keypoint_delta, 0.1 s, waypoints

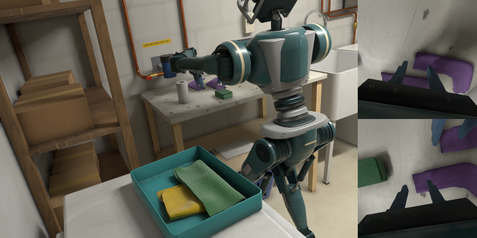R 193 470 1637, -27 96 -5, -38 -6 92, 49. L 64 473 1685, 17 98 13, -38 -6 92, 50. Base. Camera 1390, -5 38 92, 99 14 0

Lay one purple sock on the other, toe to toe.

R499525500502501500502501500 L503525502496500498497499498 B500500499
